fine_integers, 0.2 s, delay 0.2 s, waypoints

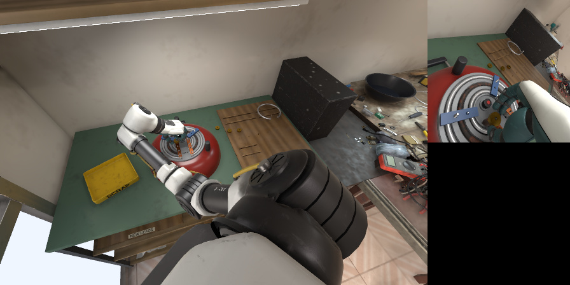R 476 -343 143, 0 -1 -100, -27 -96 1, 28, tips 15 25 124, 23 69 125, 6 68 125, -10 40 66, -21 39 59. Base. Head -51 51. Camera 41 -63 732, 40 -49 -78, -78 -63 0
47626,-34308,14305,31040,-4201,-31,2804,1473,2543,12408,2348,6865,12540,597,6829,12506,-973,3999,6594,-2095,3862,5922,0,0,0,-8902,8883

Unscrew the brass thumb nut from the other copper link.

47614,-34304,14351,31047,-4197,-86,2578,1468,2750,12407,2347,6613,12541,598,6638,12509,-977,4009,6582,-2111,3880,5877,-5,2,-3,-8898,8883
